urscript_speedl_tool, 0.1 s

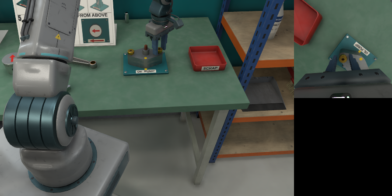R 51 551 788, 0 100 0, -69 0 -72, 38. Base. Camera 625, 0 73 69, 100 0 0

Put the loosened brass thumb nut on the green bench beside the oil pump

speedl(in_tool([0.001, 0.001, 0.000, 0.06, -0.05, 1.99]), a=5)
rq_move(168)
set_base([0.000, 0.000, 0.00])
